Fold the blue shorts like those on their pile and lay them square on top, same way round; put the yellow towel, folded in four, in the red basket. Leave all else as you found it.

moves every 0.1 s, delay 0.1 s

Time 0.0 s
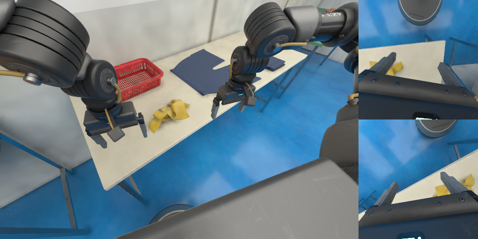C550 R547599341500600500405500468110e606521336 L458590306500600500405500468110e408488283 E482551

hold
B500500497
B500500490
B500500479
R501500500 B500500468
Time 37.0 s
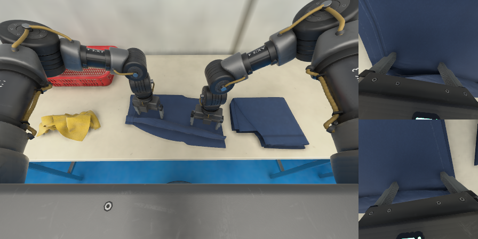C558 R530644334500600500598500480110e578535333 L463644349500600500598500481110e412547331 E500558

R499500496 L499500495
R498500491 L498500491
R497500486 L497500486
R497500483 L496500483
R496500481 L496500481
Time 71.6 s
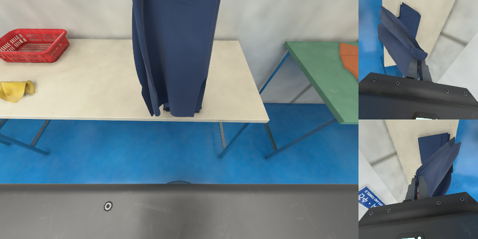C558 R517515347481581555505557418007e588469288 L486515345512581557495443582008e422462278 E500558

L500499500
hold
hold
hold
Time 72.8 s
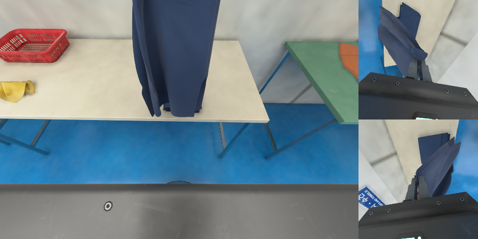C558 R517515347481581555505557418007e588469287 L486515345512581557495443582008e422462278 E500558

hold
hold
hold
hold
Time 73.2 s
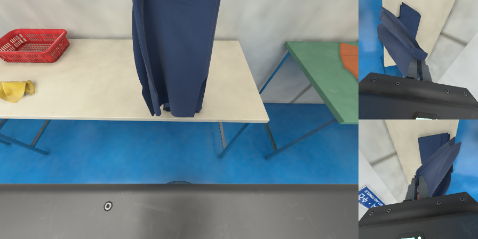C558 R517515347481581555505557418007e588469287 L486515345512581557495443582008e422462278 E500558

hold
hold
hold
hold
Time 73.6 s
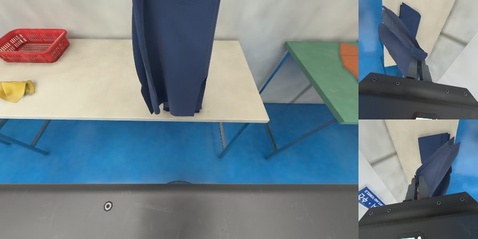C558 R517515347481581556505557418007e588469287 L486515345512581557495443582008e422462278 E500558

hold
hold
hold
hold
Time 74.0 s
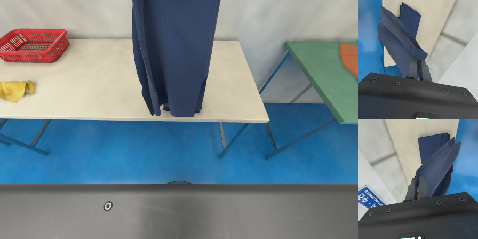C558 R517515347481581555505557418007e588469287 L486515345512581557495443582008e422462278 E500558

hold
hold
hold
hold
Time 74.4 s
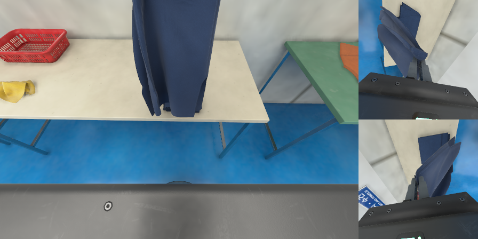C558 R517515347481581555505557418007e588469287 L486515345512581557495443582008e422462278 E500558

hold
hold
hold
hold
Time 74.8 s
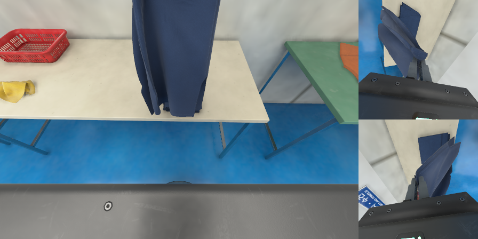C558 R517515347481581555505557418007e588469287 L486515345512581557495443582008e422462278 E500558

hold
hold
R501505491498501500500e502497494 L501505492498501500500
R502511481496502500500e503494488 L502510483496501500500
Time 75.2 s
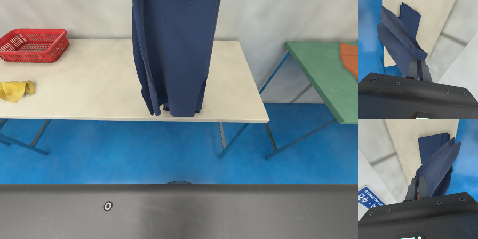C558 R517516346481581555505557418007e588468287 L486516344512582556495444582008e421462277 E500558

R503516471494502500500e506496489 L502516475494502500500
R503520467492502500500e507499495 L502520471492503500500
R504525468491503500500 L503525472491503500500
R504528473491503500500 L503528476490503500500
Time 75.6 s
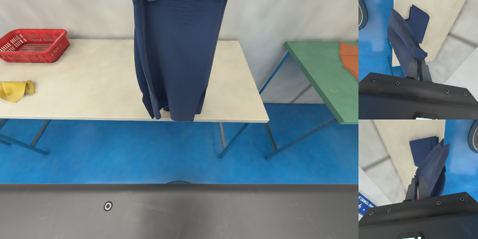C558 R519524334483586547502548412007e591468285 L488524334514587548498452588008e418463279 E500558

R503530482491503500500 L502530483491502500500
R503532489491502500500 L502531489492502500500
R502535493492501499500 L501534493493501500500
R502537494494500499500 L501536495494501500500e500511519
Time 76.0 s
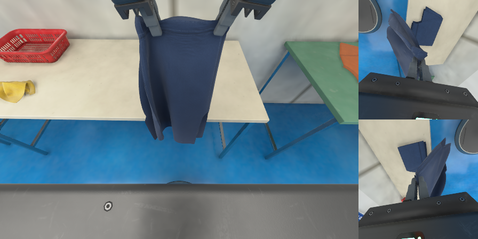C558 R520537328484591537500538407007e592471290 L488537328515591537500462593008e417467286 E500558

R501538495494500500500 L501538495494500500500e502512519
R501539495494500500500 L501539496494500500500e503514521
R502540496494500500500 L501540496494500500500e504516524
R501541497494500500500 L501541497494500500500e504517524
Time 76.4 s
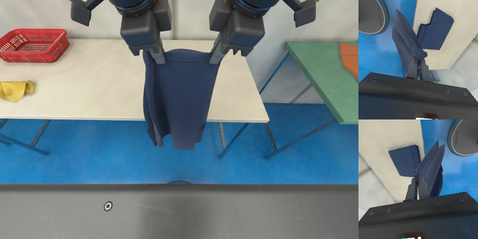C558 R520554326484594530500531405007e592478299 L489554327516594530500470595008e418473295 E500558

R501540498494500500500 L500540498495500500500
R501539498495500500500 L500539498495500500500
R500538499495500500500 L500538498495500500500
R500538500496500500500 L500537500495500500500
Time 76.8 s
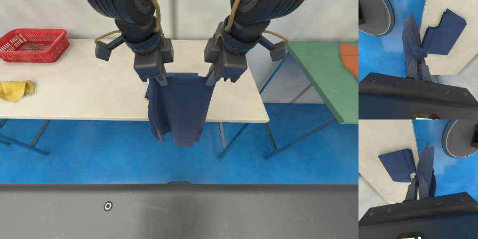C558 R521570326484596523500523403007e591487308 L489570326516596523500477597008e420481305 E500558

R500538503496500500500 L499537502496500500500
R501538504496500500500 L500537504496500500500e507522520
R501536505496499500500 L500536505496499501500e508522519
R501534505496499500500 L500534505497499500500e506523518
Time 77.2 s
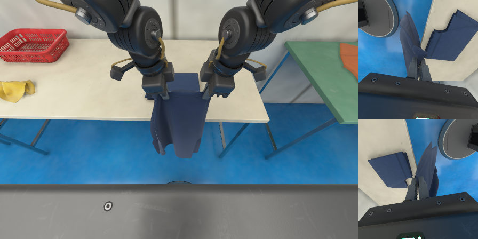C558 R521585327484597517501518402007e590497317 L489585327515597517499483599008e423490314 E500558

R500529505497500500500 L500529504497500500500e504521516
R500523504498500500500 L499522503498500500500
R500512502 L499512502
R500503500
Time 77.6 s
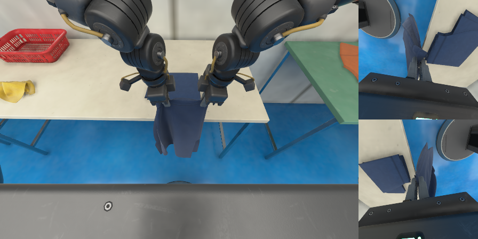C558 R521595329484598514501514401007e589505321 L489596329516598514499486599008e424498319 E500558

hold
hold
hold
hold
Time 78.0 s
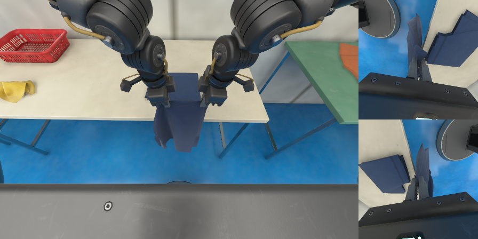C558 R521595329484598514501515401007e589505322 L489595329515598514499486599008e424498319 E500558

R500500501
R501500501
hold
hold
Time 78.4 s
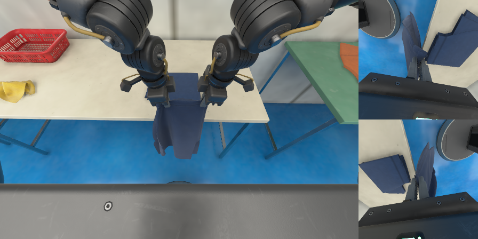C558 R521595329484598514501515401007e589505322 L489595329516598514499486599008e424498319 E500558

hold
B501500500
B507500499
B520500498
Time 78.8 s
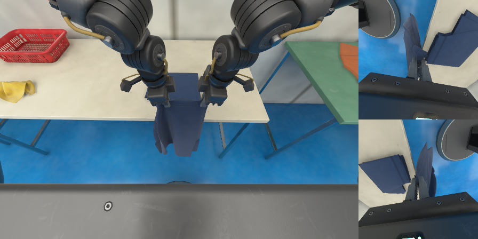C558 R521595330484598514501515401007e589505322 L489595329516598515499485599008e424498320 E500558

R500500501499500500500 B534500497
B547500496
B556500495
B563500494
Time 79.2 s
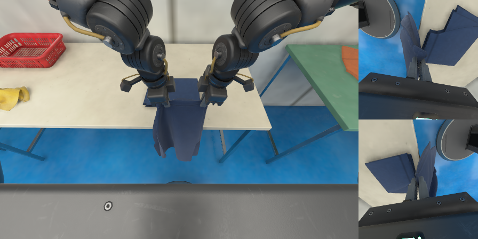C558 R521595329484598514501514401007e589505322 L489595329515598514499486599008e424498319 E500558

B565500494
R501499500 B562500494
R501499499 B558500495
B549500495
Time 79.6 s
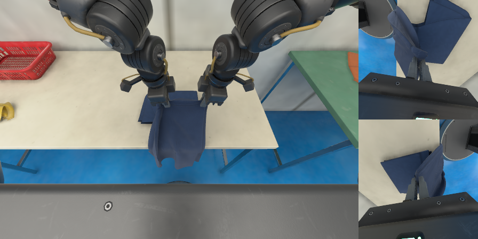C558 R521595329484598514501514401007e589505321 L489595329516598514499486599008e424498319 E500558

B536500497
B523500498
hold
hold
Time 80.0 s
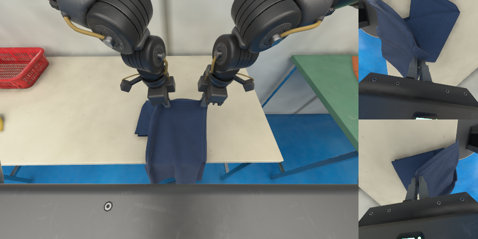C558 R521596329484598513501514401007e589505321 L489596328516598514499486599008e424498318 E500558

hold
hold
hold
B500500500
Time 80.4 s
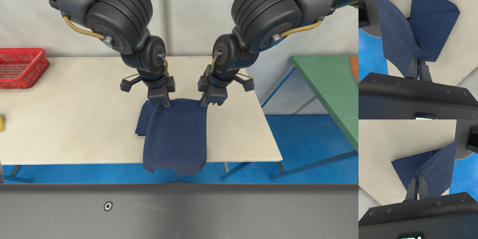C558 R521595329484598514501514401007e589505322 L489595329516598514499486599008e424498319 E500558

hold
hold
L500499499
hold
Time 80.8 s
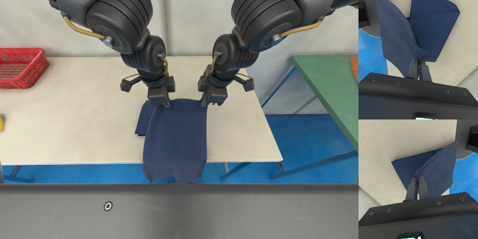C558 R521595330484598514501514401007e589505322 L489595329516598514499486599008e424498319 E500558

hold
hold
hold
hold
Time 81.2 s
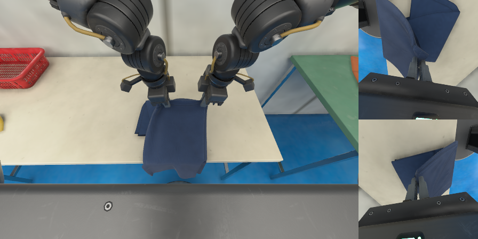C558 R521595329484598514501514401007e589505322 L489595329515598514499486599008e424498319 E500558

hold
hold
hold
hold
